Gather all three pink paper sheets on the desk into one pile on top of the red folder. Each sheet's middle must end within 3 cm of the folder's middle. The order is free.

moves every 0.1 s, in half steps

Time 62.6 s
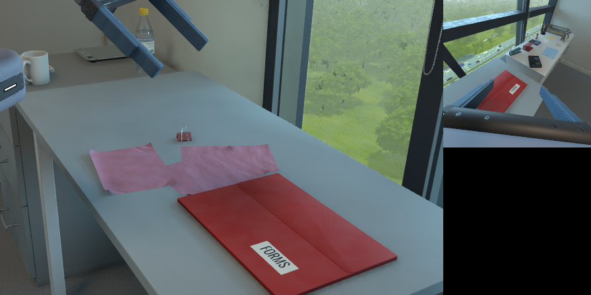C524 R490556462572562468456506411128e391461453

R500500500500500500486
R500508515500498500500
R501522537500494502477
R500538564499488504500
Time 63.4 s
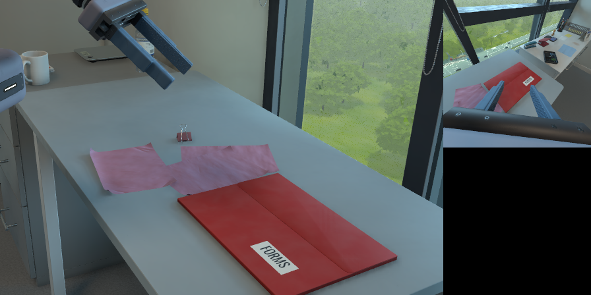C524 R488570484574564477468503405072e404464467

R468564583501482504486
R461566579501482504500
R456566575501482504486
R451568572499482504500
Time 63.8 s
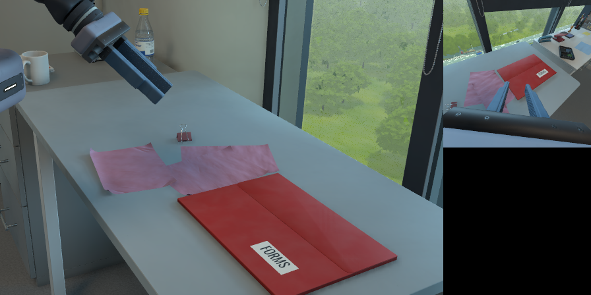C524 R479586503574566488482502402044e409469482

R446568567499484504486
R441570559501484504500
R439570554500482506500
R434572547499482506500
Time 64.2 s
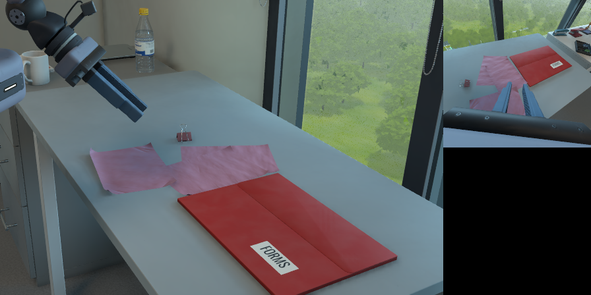C524 R466602516573568496494501400030e408478498

R429574542499482504500
R429574535501482504500
R429572527500482506500
R438562517499484506500
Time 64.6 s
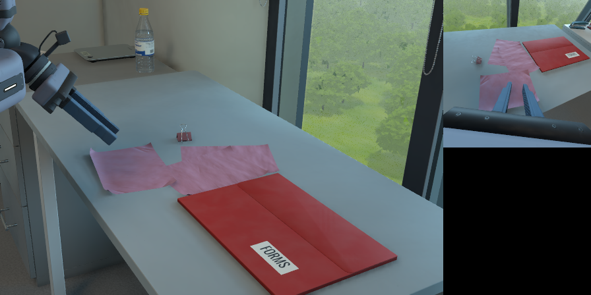C524 R452616522572569504506500400030e400490512

R450548510499488504500
R469530507
R487512501
R498502500500498502500
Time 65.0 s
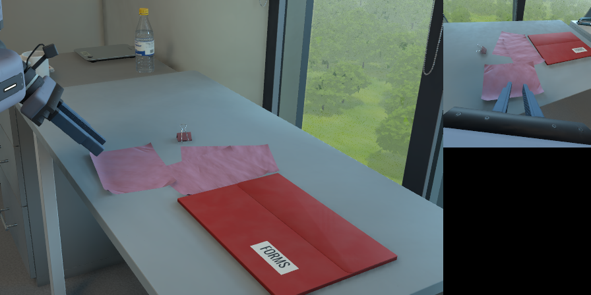C524 R445623523570571508511500401030e394496517

hold
hold
R502504500
R510520502
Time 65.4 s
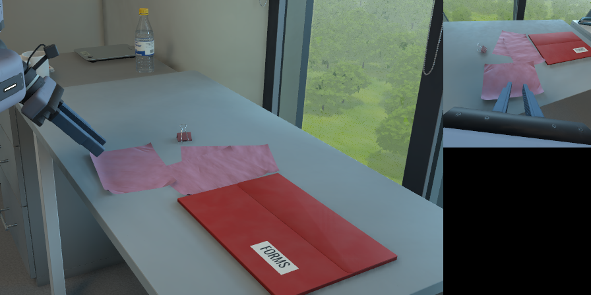C524 R445624524570571508512500401030e395496517

R519538505
R517544504
R510538502
R501528502
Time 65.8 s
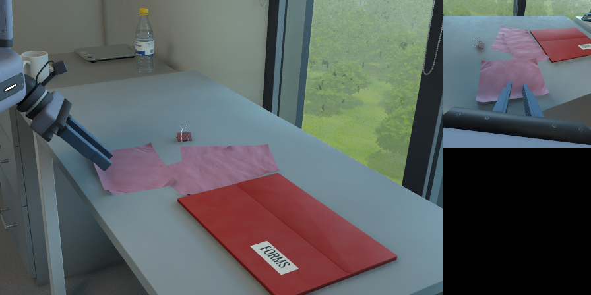C524 R448631524570571508512499401030e398504521

R500520502
R500512500
hold
hold
hold
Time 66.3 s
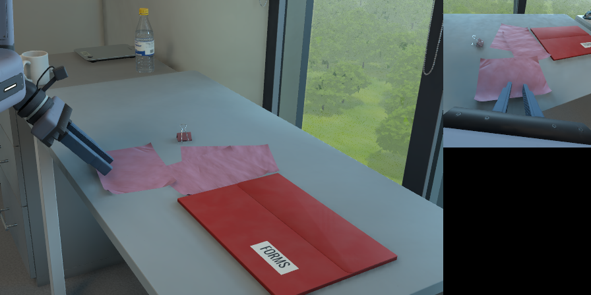C524 R448634524570571508512500401030e398507522

R500504500
R500508500
R500506500
hold
hold
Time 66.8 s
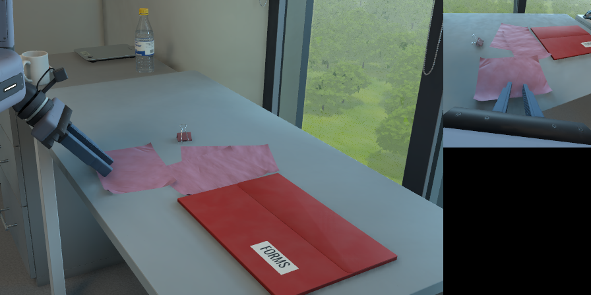C524 R448635524570571508512500401030e398508523

R500508500
R500512500
hold
hold
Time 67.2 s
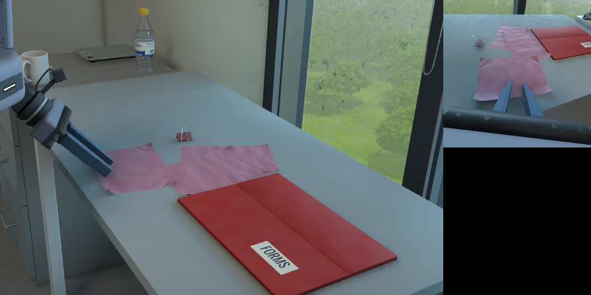C524 R448635524571570508512500401030e398509523

hold
hold
R500508500
R500506500500500502490
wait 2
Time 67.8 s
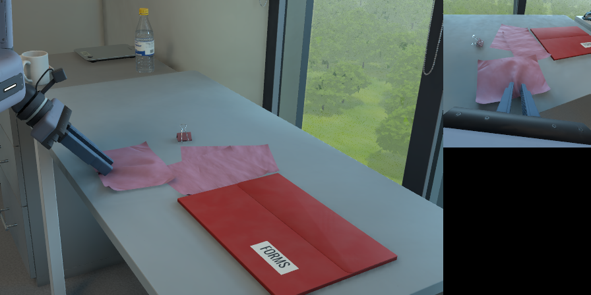C524 R448635524571570508512500401020e398509523

hold
R500506500500500502490
R500506500500500502490
R499506498500500502494
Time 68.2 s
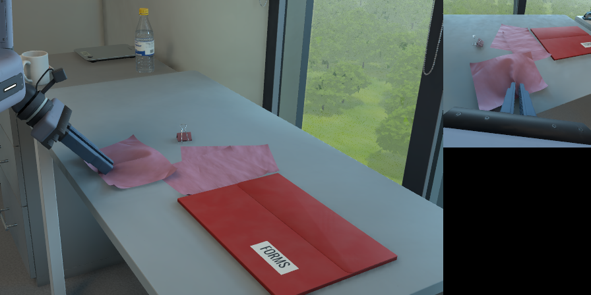C524 R448635525571570508512500401010e398509523

R499504498500500502495
hold
R500502500500500502495
R500498500
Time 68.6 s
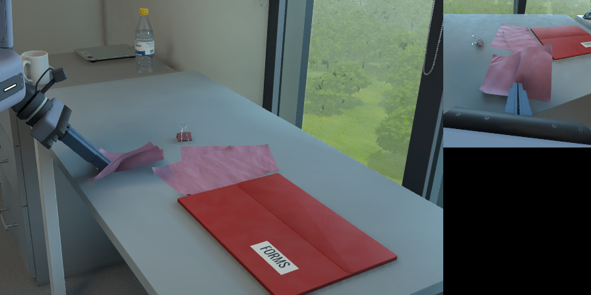C524 R448635525571570509512500401001e398509523

R500486498
R502472499
R502454500
R504438499
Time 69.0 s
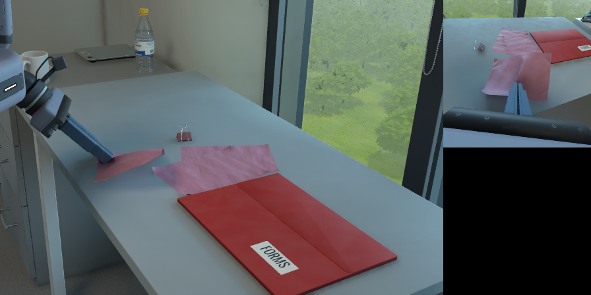C524 R448627525570571509512500401001e398503520

R511424499500502500500
R519418499500506500500
R523424500500506500500
R523436500500506500500
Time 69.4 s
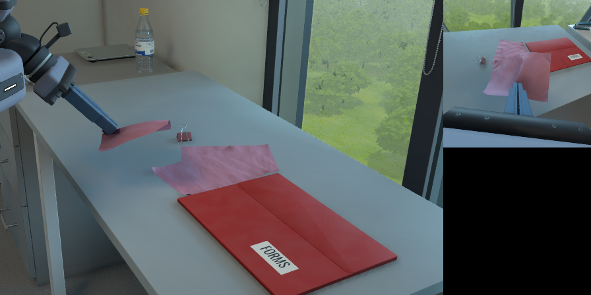C524 R451612524570571507509500400001e400486509

R513462499
R504488499
hold
hold
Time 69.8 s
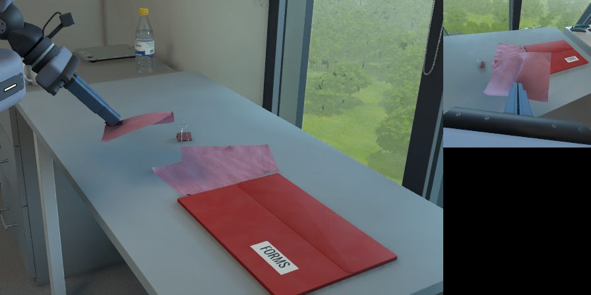C524 R453608524570571505507500400001e400482505

hold
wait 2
R504500499
R528496495500502498500
R555492485500504498500
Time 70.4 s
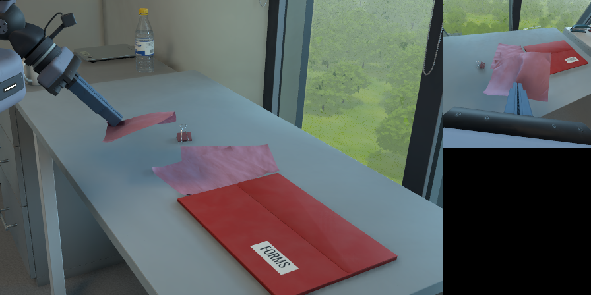C524 R455607524571570505507500400001e402482504

R581492475499506498500
R597492467499506496500
R602494458501508494500
R601498452501508496500
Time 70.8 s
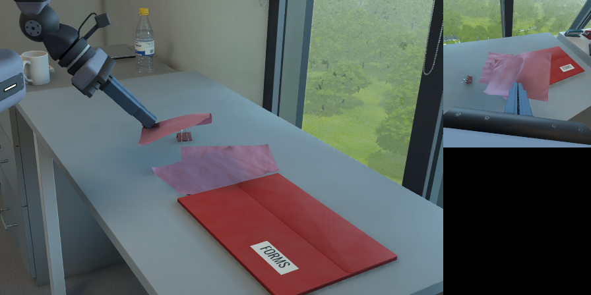C524 R475606517573569502502500400001e415483500

R597498444501506496500
R594498440500506494500
R589498434500508494500
R586500431499508496500
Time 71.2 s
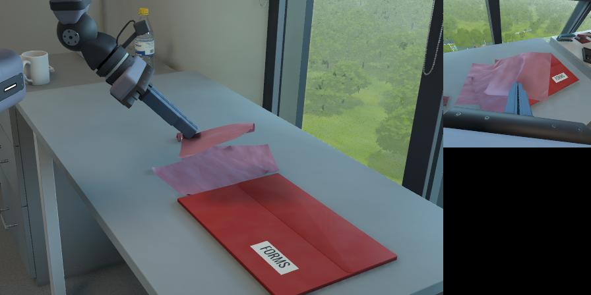C524 R496605504575566498497500400001e429484492

R582500424501506496500
R578500421501506496500
R571500415499506496500
R567504416499506496500
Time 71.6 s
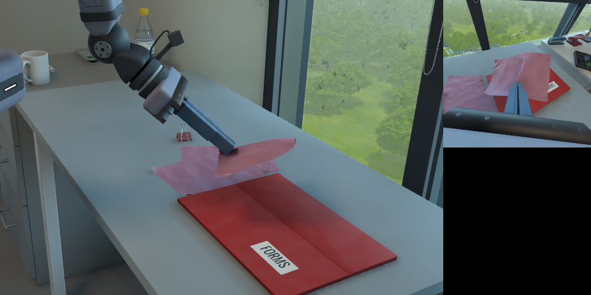C524 R513606487576564494493500400001e440486481

R557528424501506496500
R543554437500506498500
R524580463
R509594488
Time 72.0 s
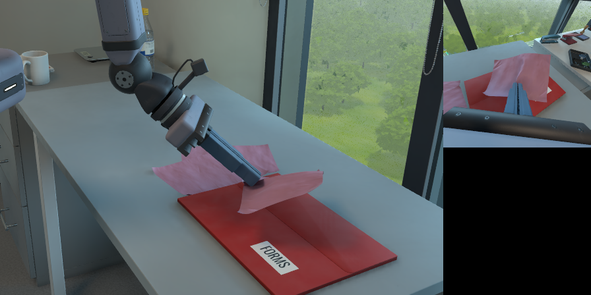C524 R523616473577563492489500401001e451496474

R500586500
R498564501
R498542501
R500528500
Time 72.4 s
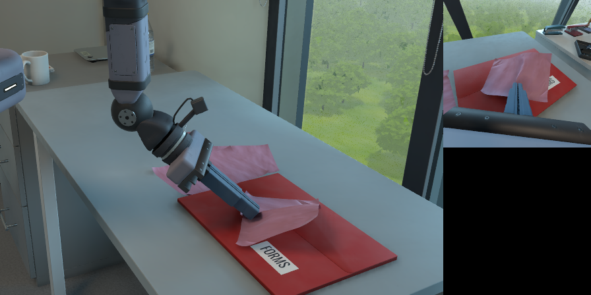C524 R523631473577563492489500401001e458510476

R500516500
hold
R498504500500500500500
hold
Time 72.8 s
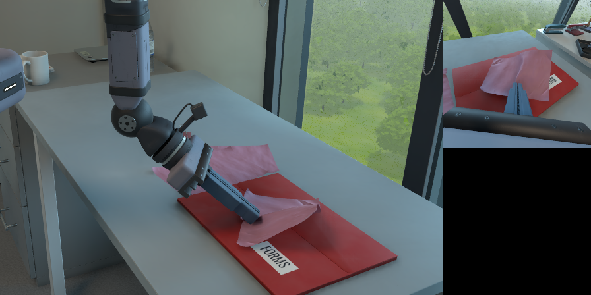C524 R523632473578563492489500401001e458512476

hold
hold
hold
hold
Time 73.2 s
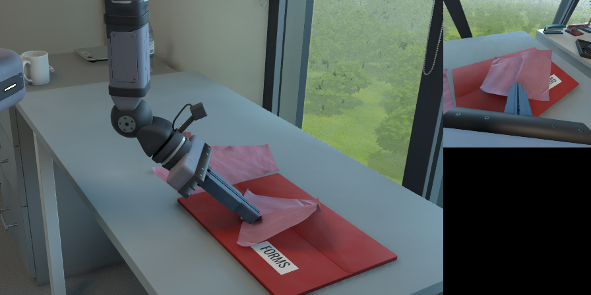C524 R523632473578562492489501401001e459512476

hold
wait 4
R498504500500500502516
hold
hold
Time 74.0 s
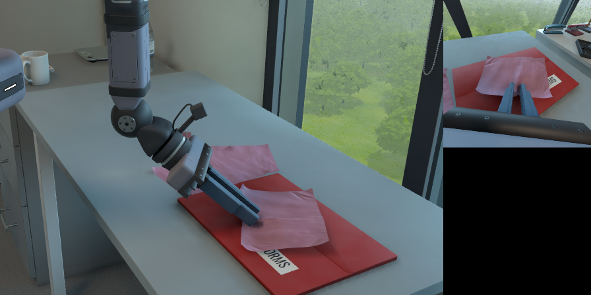C524 R523632473578562492489500401017e458512476

hold
hold
hold
hold
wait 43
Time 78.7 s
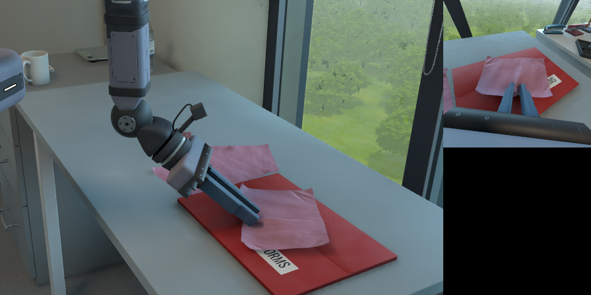C524 R523632473578562492489500401017e458512476

R498504500500500502517
hold
hold
hold
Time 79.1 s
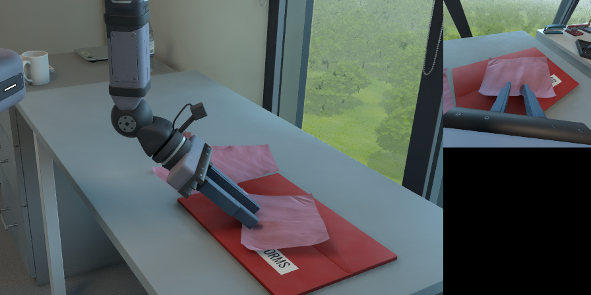C524 R523632473578563492489500401034e458512476

R498494500
R498470500
R500438502
R496414507500498500500
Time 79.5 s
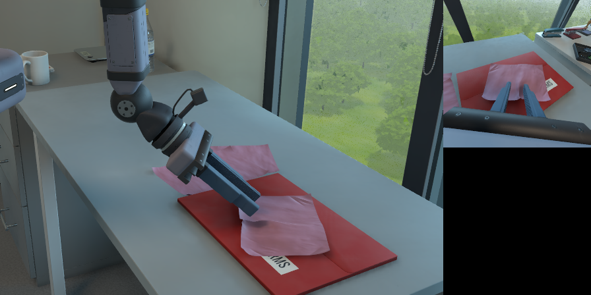C524 R523624474577563492489500401034e456506476

R484414523500494500496
R464440551500486502500
R448468573500480502500
R437488583500478502500
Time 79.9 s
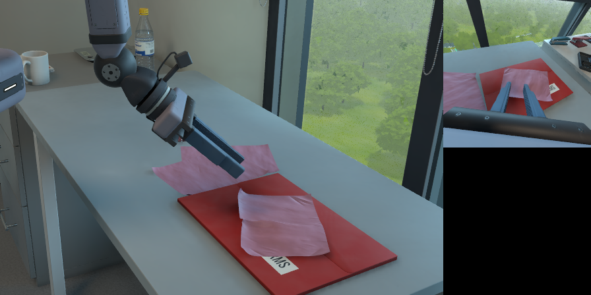C524 R516612483577564499498500400034e447492478

R431498583501476504500
R426500580501474504500
R422504577501474504500
R421508575500476502500
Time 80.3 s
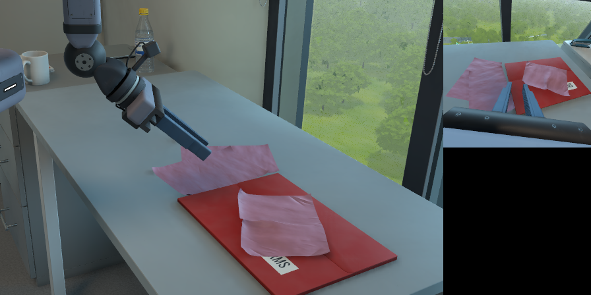C524 R498612503574566514519500402030e440490487

R422518569500480502500
R430536563500488502500
R445548554500494502500
R460546541
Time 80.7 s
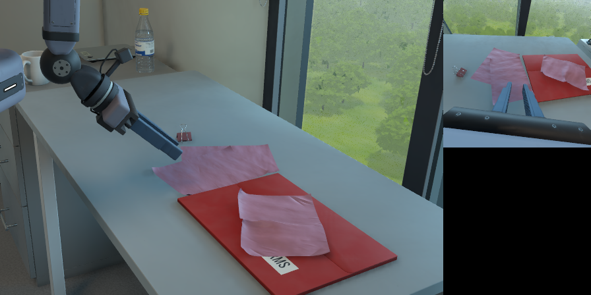C524 R484620515572567519526499404030e433495500

R475534527502498500500
R488516514
hold
R500500500
hold
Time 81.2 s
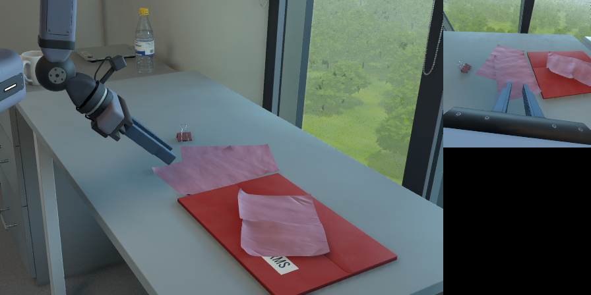C524 R481624518572566520527500404030e431500505

R504508501
R514528503498498500500
R519544505
R513546505
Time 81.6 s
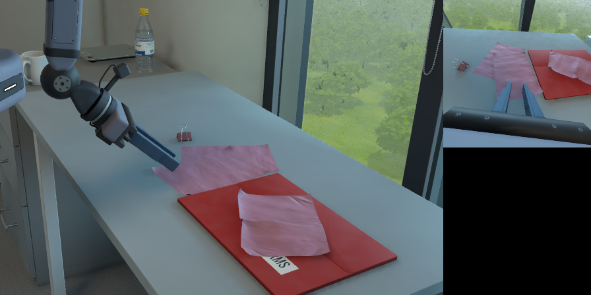C524 R483627518572566520528499404030e434505506

R505538503
R500528500
R500520498
hold
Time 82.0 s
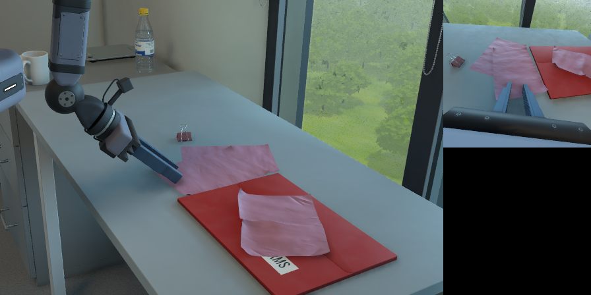C524 R485635519572566521528500404030e436512508

R498508500500500502490
hold
hold
hold
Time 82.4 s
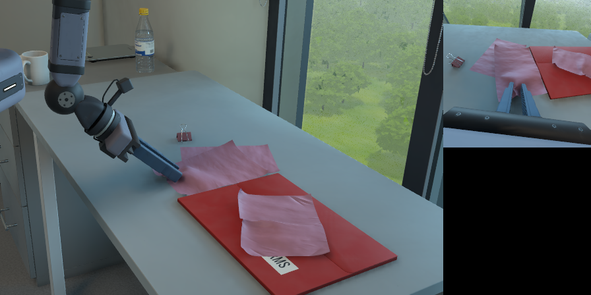C524 R485635519573566521528500404021e436512508

R498508500499498504490
hold
R499508498
hold
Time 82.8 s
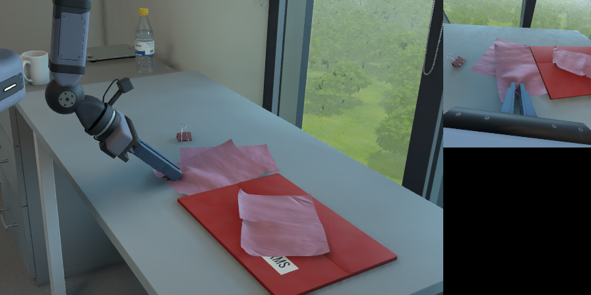C524 R485635519572566521528500404011e436512508

R499508498500500502494
R499506498500500502494
hold
R498504500
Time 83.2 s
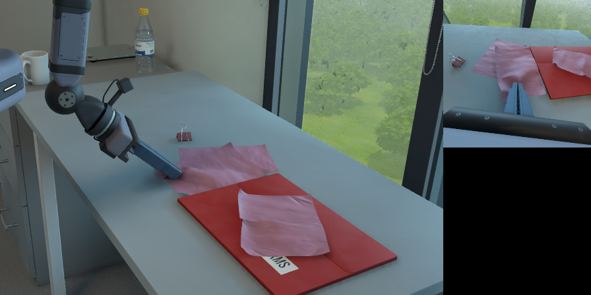C524 R485635519572566521528500404002e436512508

R498496500
R499480498
R500456498
R502428499
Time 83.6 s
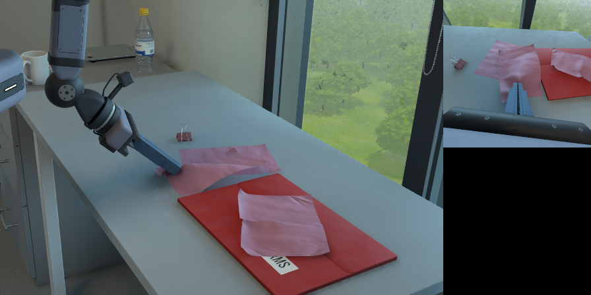C524 R484630519572567521528500404002e435506506

R505410497500502500500
R510400494500504500500
R514396493500504500500
R516394494498504500500
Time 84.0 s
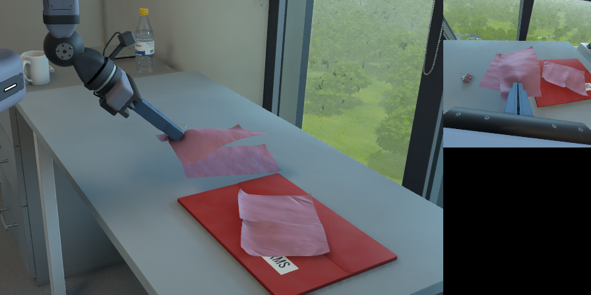C524 R486609518572567520527500404002e428486495

R514398493498504500500
R514406493500504500500
R512426495
R506462500
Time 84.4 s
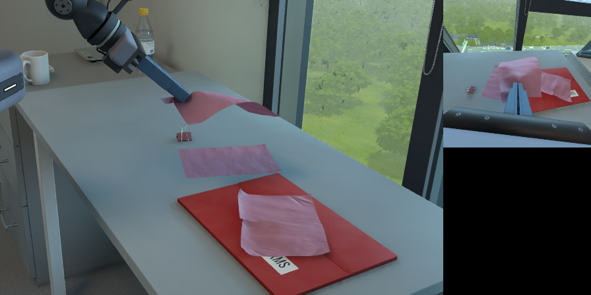C524 R489589516572567518524500403002e417472481

hold
hold
hold
hold
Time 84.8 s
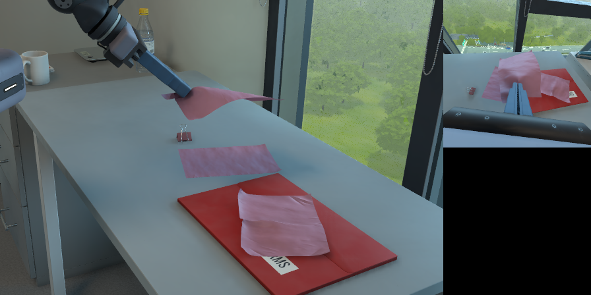C524 R489588517572567518524500403002e416471481

hold
R500500500
hold
hold
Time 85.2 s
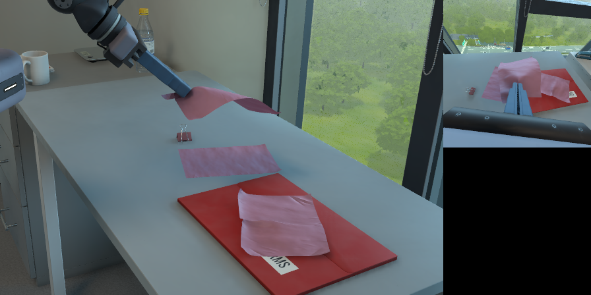C524 R489588517572567518524500403002e416471481

hold
hold
hold
hold
